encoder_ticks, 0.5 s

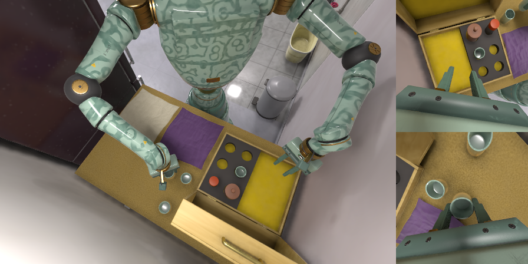R joints 86 38 -116 85 -116 64 -159, 499 -239 79, 9 2 -100, 25 -97 0, 47. L joints 76 43 -81 84 108 -75 -5, 556 192 200, 18 -36 -91, -90 -44 -1, 38. Torso joints 410. Base. Camera 656 -112 880, -38 2 -93, 12 99 -2
3021,2481,729,3020,728,2774,237,47,2917,2538,1124,3009,3282,1198,1988,38,410,0,0,2048

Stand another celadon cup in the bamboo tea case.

3043,2334,746,3036,699,2844,367,40,2917,2539,1124,3011,3281,1198,1990,38,410,0,0,2048
